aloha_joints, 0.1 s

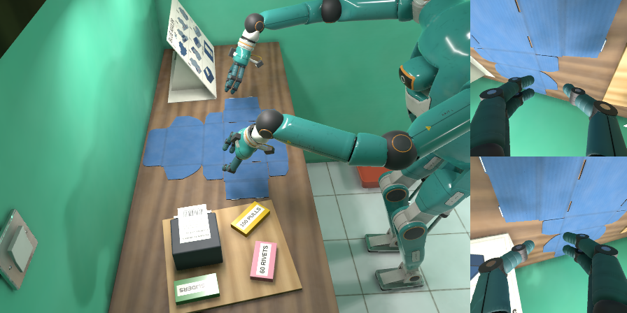R joints 84 46 -53 57 83 -60 -72, 729 -191 99, 44 34 -83, -16 94 30, 45, tips 0 -31 145, 12 30 146, -12 30 146. L joints 79 44 -41 57 76 -62 -76, 738 198 108, 49 -37 -79, 19 93 -32, 45, tips 0 32 146, 12 -31 147, -12 -31 147. Torso joints 452. Base. Camera 694 1060 907, 2 -73 -68, -100 3 -6
[1.376, 0.773, -0.708, 0.997, 1.324, -1.077, -1.324, 0.36, 0.000, 0.032, 0.146, 0.012, -0.031, 0.147, -0.012, -0.031, 0.147, 1.464, 0.806, -0.923, 0.987, 1.450, -1.055, -1.253, 0.35, 0.000, -0.031, 0.145, 0.012, 0.030, 0.146, -0.012, 0.030, 0.146, 0.452, 0.000, 0.000, 0.000]

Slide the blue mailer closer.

[1.377, 0.775, -0.709, 0.998, 1.320, -1.075, -1.321, 0.36, 0.000, 0.032, 0.146, 0.012, -0.031, 0.147, -0.012, -0.031, 0.147, 1.464, 0.806, -0.922, 0.987, 1.451, -1.055, -1.254, 0.35, 0.000, -0.032, 0.145, 0.012, 0.030, 0.146, -0.012, 0.030, 0.146, 0.452, 0.000, 0.000, 0.000]
